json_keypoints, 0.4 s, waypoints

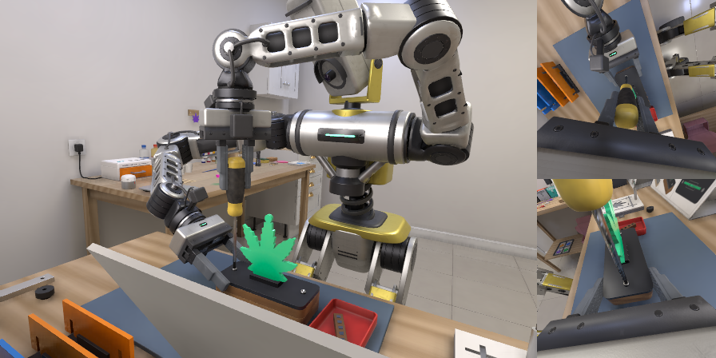R 433 -53 45, -4 87 -50, 100 5 0, 76. L 435 -59 212, -1 0 -100, -83 56 1, 29. Base. Camera 839 275 314, -82 -54 -18, -55 83 3
{"right": {"points": [438.4, -157.0, 105.3, 385.5, -55.6, 45.3, 481.1, -50.7, 45.6]}, "left": {"points": [435.7, -59.8, 331.6, 414.3, -45.6, 211.9, 454.8, -73.2, 211.4]}, "base": [0.0, 0.0, 0.000]}

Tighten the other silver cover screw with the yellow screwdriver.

{"right": {"points": [438.7, -157.0, 105.4, 390.5, -55.4, 45.4, 475.9, -50.7, 45.8]}, "left": {"points": [434.3, -60.9, 327.6, 432.7, -40.3, 207.7, 435.4, -79.3, 207.4]}, "base": [-0.1, 0.0, 0.000]}
